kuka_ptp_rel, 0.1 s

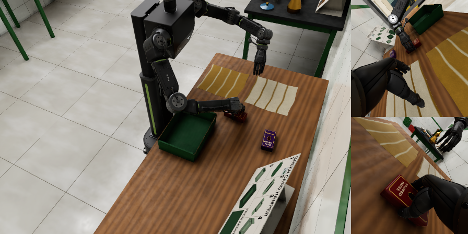R joints 43 36 -62 81 87 -59 -61, 494 -118 820, 0 0 -100, 4 100 0, 56, tips 13 8 105, 17 79 107, 3 75 105, -10 75 102, -23 77 91. L joints 45 47 -50 93 89 -69 -50, 507 184 929, 0 0 -100, -18 98 0, 77, tips 13 6 105, 18 -84 106, 4 -84 106, -11 -85 102, -23 -84 88. Torso joints 780. Base. Camera 770 -1213 2075, -35 56 -75, 89 46 -7

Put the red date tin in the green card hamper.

R: PTP_REL {A1 0.02, A2 0.03, A3 0.00, A4 0.07, A5 0.00, A6 -0.02, A7 0.06}
R: GRIP(41.4)
R: SET_thumb({thumb_x 0.3, thumb_y 1.1, thumb_z -1.2})
R: SET_middle({middle_x 0.0, middle_y -1.1, middle_z -0.1})
R: SET_little({little_x 0.0, little_y -1.9, little_z 0.3})
L: GRIP(77.7)
